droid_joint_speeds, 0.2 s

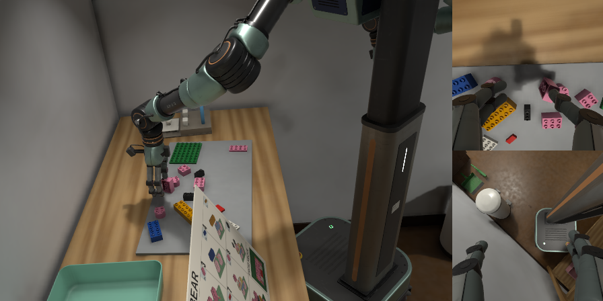R joints -58 4 140 0 -102 -91, 44 -256 163, -34 -6 -94, -7 100 -3, 126, tips 0 -75 146, 12 74 147, -12 74 147. L joints -23 57 74 64 -59 114, 281 603 73, 1 0 -100, 64 -77 1, 67, tips 0 43 145, 12 -42 147, -12 -41 147. Torso joints 862. Base. Camera -647 1112 839, 65 -54 -54, -67 -74 -7

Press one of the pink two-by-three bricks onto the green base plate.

[0.00, 0.01, 0.00, 0.01, 0.00, 0.01, 0.00, 0.000, 0.000, 0.000, 0.000, 0.000, 0.000, 0.000, 0.000, 0.000, 0.01, -0.01, 0.14, -0.06, -0.08, -0.33, 0.46, 0.000, 0.000, 0.000, 0.000, 0.000, 0.000, 0.000, 0.000, 0.000, 0.000, 0.000, 0.000, 0.00]
